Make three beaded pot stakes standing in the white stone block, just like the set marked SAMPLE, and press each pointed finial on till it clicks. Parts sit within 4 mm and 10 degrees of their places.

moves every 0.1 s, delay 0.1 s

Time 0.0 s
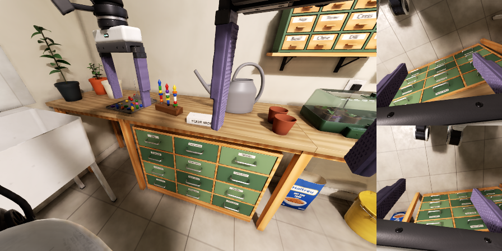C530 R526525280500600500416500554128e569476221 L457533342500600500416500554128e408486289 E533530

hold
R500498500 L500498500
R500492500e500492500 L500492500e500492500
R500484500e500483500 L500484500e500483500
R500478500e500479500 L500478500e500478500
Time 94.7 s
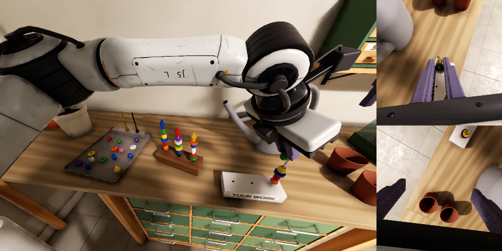C536 R605533298500600500476500597128e623499233 L563560304558579521534500406016e450512300 E506535

L508501504
L516501507
L519502507
L517502506
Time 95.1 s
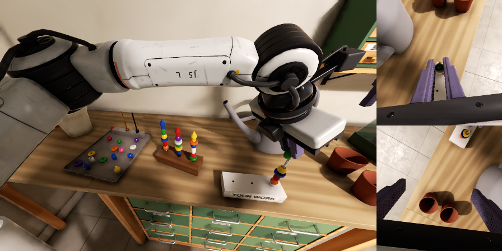C536 R605533298500600500476500597128e623499233 L568561306558579521534500406016e453513300 E506535

L510503504
L503504502
L500506501
L499508500
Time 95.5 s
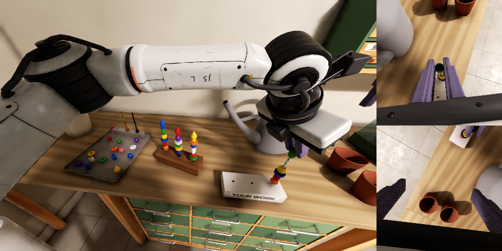C536 R605533298500600500476500597128e623499233 L572562307558579521534500406016e458515299 E506535

L500511500
L500513500
L501516499
L500517499
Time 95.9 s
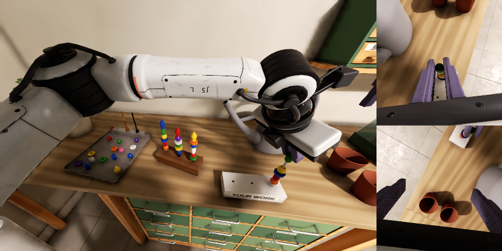C536 R605533298500600500476500597128e623499233 L572567308558579521534500406016e458517300 E506535

L500514500
L500509501500500500514
L500505500
hold
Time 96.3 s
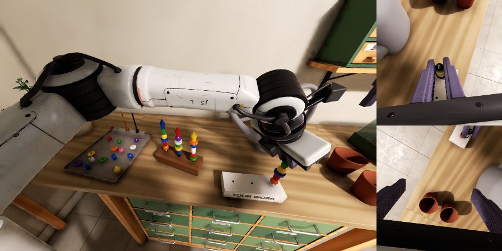C536 R605533298500600500476500597128e623499233 L572573308558579521534500406016e458519301 E506535

hold
hold
hold
hold
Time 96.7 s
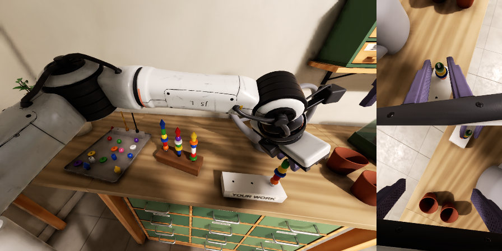C536 R605533298500600500476500597128e623499233 L572573307558579521534500406030e458519301 E506535

hold
hold
hold
L494494498
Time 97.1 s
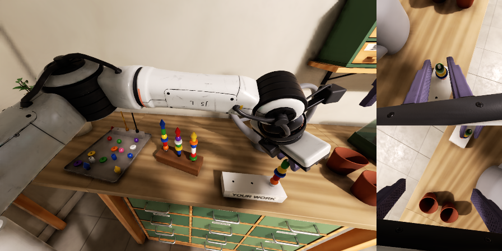C536 R605533298500600500476500597128e623499233 L572573307558579521534500406030e458519301 E506535

L487488495
L479481493
L472476492499499500500
L462476494499496501500
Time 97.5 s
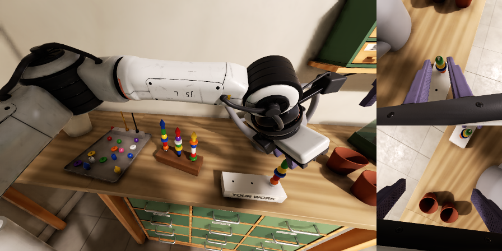C536 R605533298500600500476500597128e623499233 L565567305558579521534500406030e453516301 E506535

L454479499499493501500
L447484505499490501500
L441488510499487502500e452487491
L439490512499485502500
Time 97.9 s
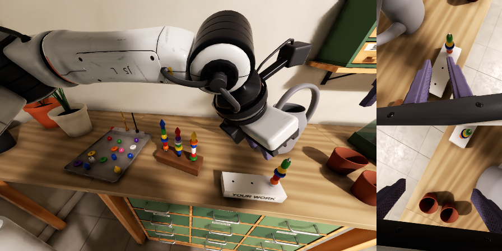C536 R605533298500600500476500597128e623499233 L543558305555579528545500411030e435511300 E506535

L438491511499485502500
L438493511499485502500
L437494512498485502500
L437496512498484502500e454502477
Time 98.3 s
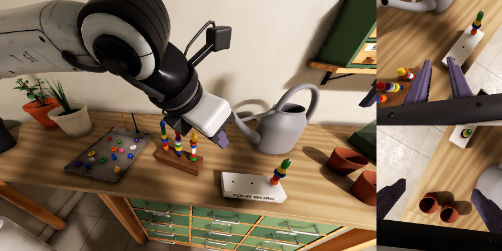C536 R605533298500600500476500597128e623499233 L516555310546580538564500423030e414508293 E506535

L437498511498484502500e456504474
L437499511498485502500e458510474
L436501511498485502500e460514473
L436502511499484502500e462514470
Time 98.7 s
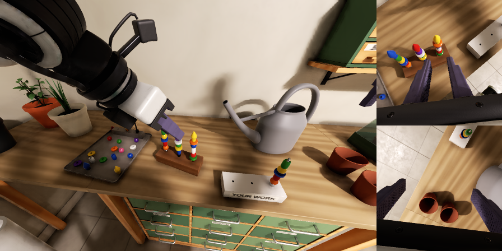C536 R605533298500600500476500597128e623499233 L489553315535582545580499440030e393511282 E506535

L437503511499484502500
L437507510498484501500
L437512511498484501500
L438517510498484502500
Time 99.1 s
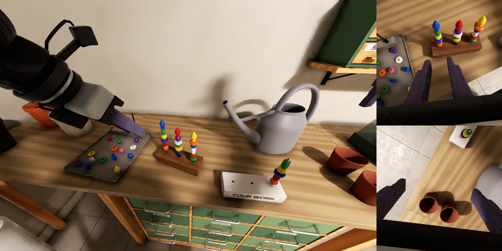C536 R605533298500600500476500597128e623499233 L461556320523583551592499460030e377520269 E506535

L440521509498484502500
L442526509498483501500
L444531509498483501500
L448535508499484501500
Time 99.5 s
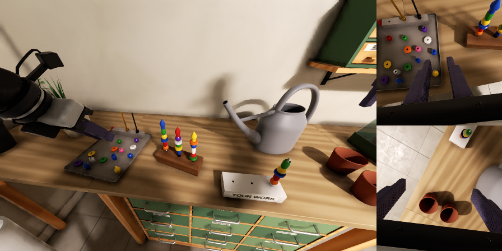C536 R605533298500600500476500597128e623499233 L435566324509585552599499484030e368532254 E506535

L451538507499484501500
L453541506499484501500
L455542506499485501500
L460538506499487500500
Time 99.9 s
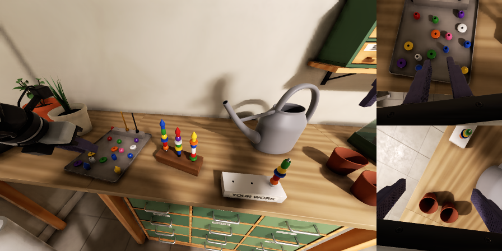C536 R605533298500600500476500597128e623499233 L413583327496586551600499508030e364540242 E506535

L467532505499489500500
L476523503499492501500
L485515502500495501500
L493507501500497500500
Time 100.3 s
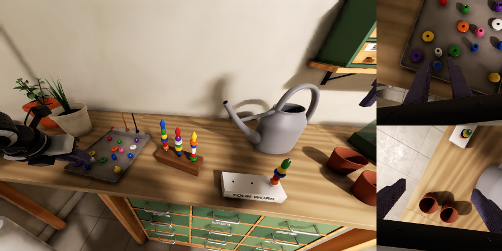C536 R605533298500600500476500597128e623499233 L400596328489587549598500522030e363543236 E506535

hold
hold
hold
L499507503
L498515507
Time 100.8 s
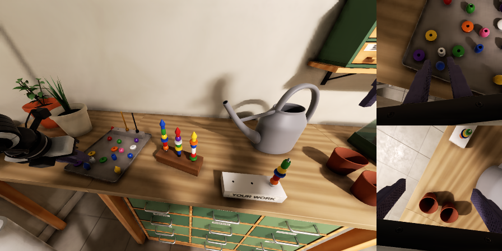C536 R605533298500600500476500597128e623499233 L399597329488587549597500524030e363543235 E506535

L498521505
L500522502
L500518500
L500512500
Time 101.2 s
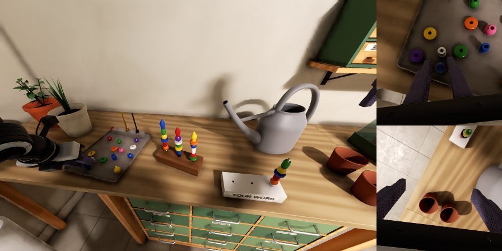C536 R605533298500600500476500597128e623499233 L399605330488587548597500524030e363543237 E506535

L500506500
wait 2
L500499500500500500470
hold
L500500500
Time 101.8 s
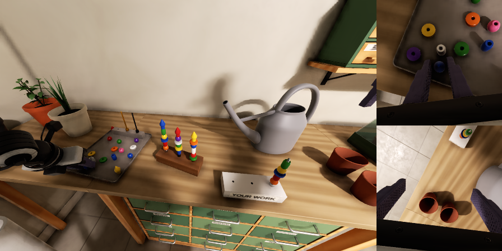C536 R605533298500600500476500597128e623499233 L399608331488587548597500524030e363543237 E506535

hold
hold
hold
L500499500
L500491500
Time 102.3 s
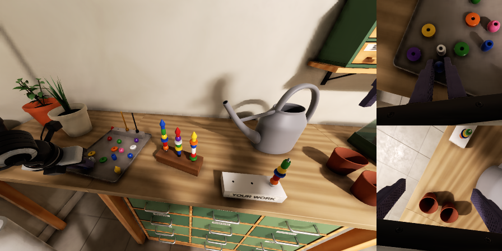C536 R605533298500600500476500597128e623499233 L399608331488587549597500524019e363543237 E506535

L500481500
L501471497
L501466496
L501470496
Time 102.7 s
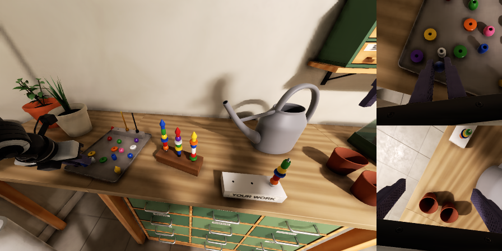C536 R605533298500600500476500597128e623499233 L399600330488587549597500524019e363543236 E506535

L501479497
L500490498
hold
L500500500
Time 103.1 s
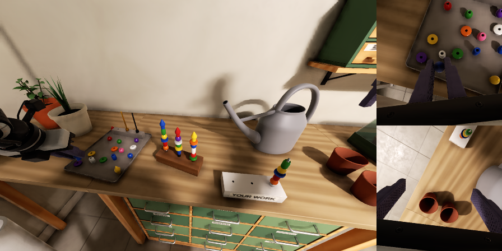C536 R605533298500600500476500597128e623499233 L399591329488587549597500524019e363542236 E506535

hold
L501499500
L507495499500502500500
L514488498500505500500
L524480498500508500500
L533473497500511500500
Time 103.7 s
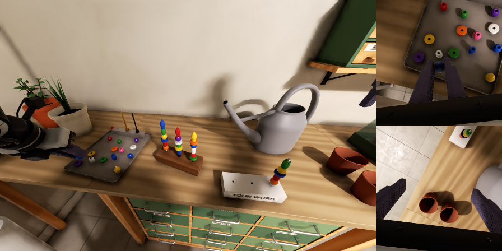C536 R605533298500600500476500597128e623499233 L402588328490587549598500520019e363542237 E506535

L541466496500513500500
L546463494500515500500
L548464494500516500500
L550467494499516500500
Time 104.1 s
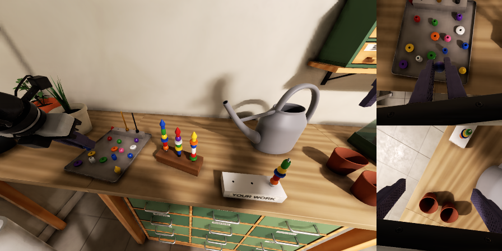C536 R605533298500600500476500597128e623499233 L419574326499586550600500501019e365538246 E506535

L553470494499516499500e515479535
L555473493500516499500e519476534
L557477492500516500500e521476534
L558481492500516499500
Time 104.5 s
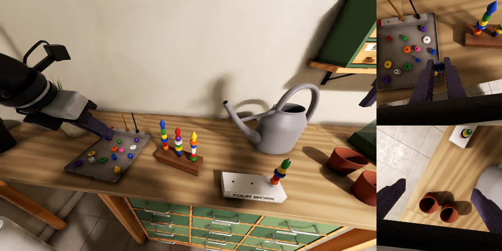C536 R605533298500600500476500597128e623499233 L443560323511587549597500477019e371529262 E506535

L559485493500516499500
L560489492500517499500
L561494492500516499500
L561497492500516499500
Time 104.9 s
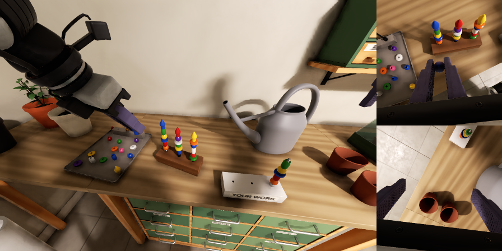C536 R605533298500600500476500597128e623499233 L469553320523587544589501454019e384520278 E506535

L561499491500516499500e538486526
L561501491501515499500
L561502491501515499500
L561503491500516499500
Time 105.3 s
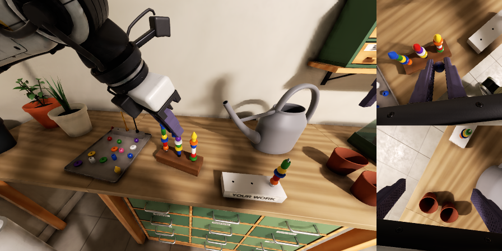C536 R605533298501600500476500597128e623499233 L496553316532587537575500434019e402514290 E506535

L560505492500516499500
L559506492500515499500
L560507491501515499500
L560509491501516499500
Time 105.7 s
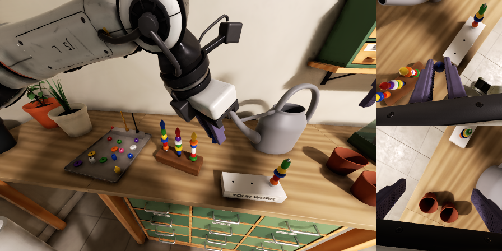C536 R605533298501600500476500597128e623499233 L523555312540587528558500418019e423514299 E506535

L559510492501515499500e547504505
L557511492500515499500
L551510493500514499500
L543509495501511499500
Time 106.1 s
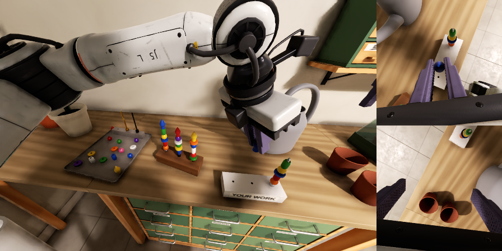C536 R605533298500600500476500597128e623499233 L549559307546587518537500407019e445515302 E506535

L530506497501508499500
L518504498501505499500
L509502500
hold
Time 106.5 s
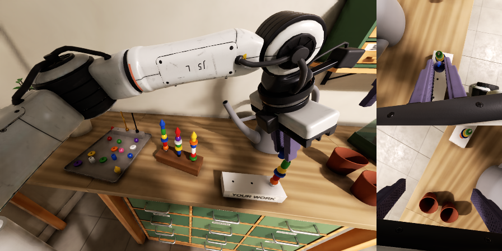C536 R605533298500600500476500597128e623499233 L563562305548587512524500403019e457518301 E506535

hold
hold
hold
L507501503
L514501505
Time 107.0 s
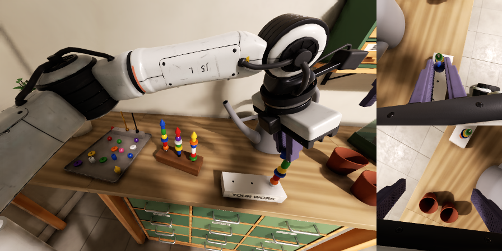C536 R605533298500600500476500597128e623499233 L564562305548587512524500403019e458519301 E506535

L516502504
L514502504
L508503502
L503505501
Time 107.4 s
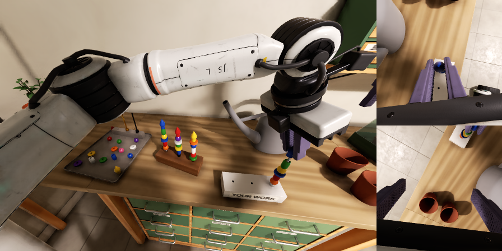C536 R605533298500600500476500597128e623499233 L570563307548587512524500403019e464519299 E506535

L501507500
L500507500
L500507500
L500507500
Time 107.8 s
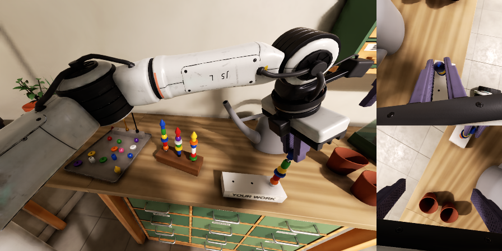C536 R605533298500600500476500597128e623499233 L571566307548587512524500403019e465521299 E506535

L500508500
L500508500
L500510500
L500512500
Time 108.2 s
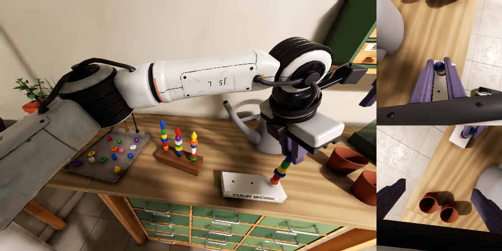C535 R605533298500600500476500597128e623499233 L572568307549586513524500403019e464522300 E506535

hold
hold
L500507501
L500501501
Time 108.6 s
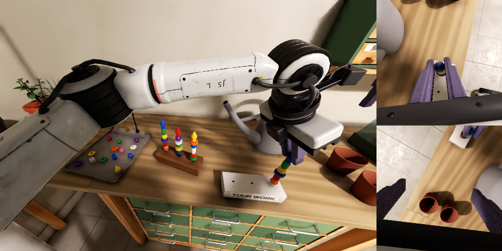C535 R606533298500600500476500597128e623499233 L572568307550586513524501403019e464522300 E506535

L500497501
L500492500
hold
hold
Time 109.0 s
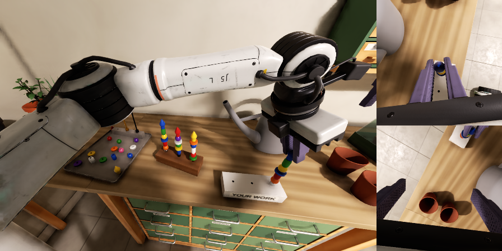C536 R605533298500600500476500597128e623499233 L572566307549587512524500403019e465521299 E506535

hold
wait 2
L499501500
L499503500
L500505500
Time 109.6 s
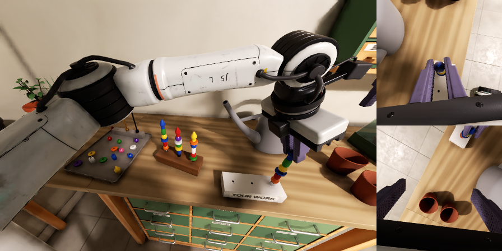C536 R605533298500600500476500597128e623499233 L571566307549586512524500403019e465521299 E506535

L500505500500500500514
hold
hold
hold
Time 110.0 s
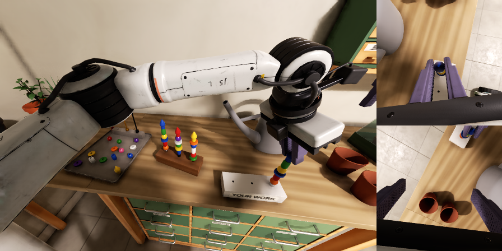C536 R605533298500600500476500597128e623499233 L571568307549586512524500403021e464522300 E506535

hold
hold
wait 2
L494495499
L486488497
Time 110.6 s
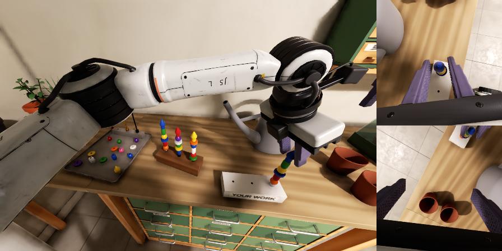C536 R605533298500600500476500597128e623499233 L571568307549586512524500403033e464522300 E506535

L478481495
L473477495
L467474500500498500500
L461473507499495500500
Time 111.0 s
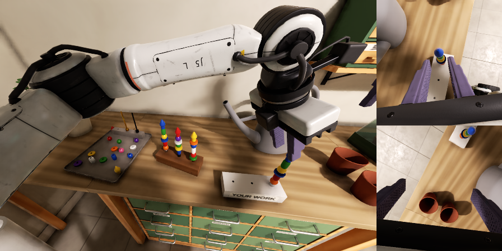C536 R605533298500600500476500597128e623499233 L561559305549586513524501403033e456518301 E506535

L456474516500491500500
L453476524500488500495
L451476527500487499500
L450478528500487499500
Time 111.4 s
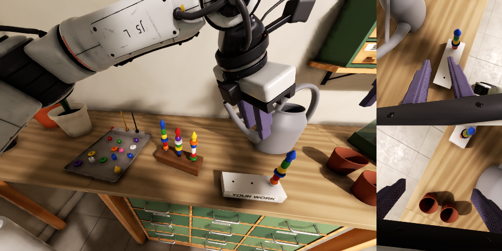C536 R605533298500600500476500597128e623499233 L541547313548586520539500408033e440513301 E506535

L449481528500488499500
L448485529501487500500
L447490529501487500500
L447493529501487500500
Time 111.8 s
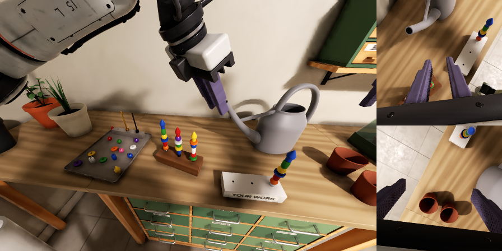C536 R605533298500600500476500597128e623499233 L518539326544584530556500417028e422512298 E506535

L447496529501487499500
L446499529501487499500
L446503529501487500500e467507485
L447508529501487500500
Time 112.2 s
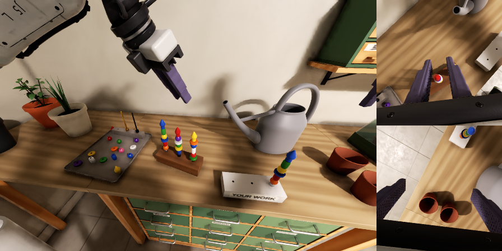C536 R605533298500600500476500597128e623499233 L494538339539583540571500430028e405515293 E506535

L448514528501486499500
L449520527501485500500
L452528525501486500500
L456534523501486500500
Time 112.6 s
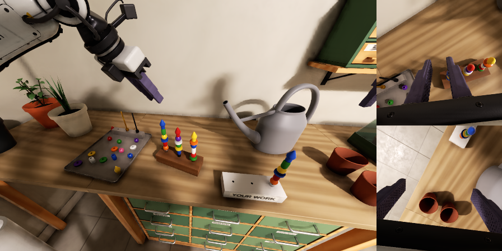C536 R605533298500600500476500597128e623499233 L471545351531582548584500446028e392521286 E506535

L459539522502486500500
L463544520502487500500
L466547517501487499500
L468548516501487499500e487517488
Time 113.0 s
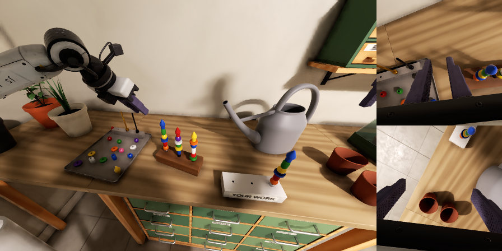C536 R605533298500600500476500597128e623499233 L454564360521581555594500465028e383531280 E506535

L468548516502487500500e490515490
L469547516502487500500e493516493
L472543514501489500500e495514495
L476536512501491500500e497509496
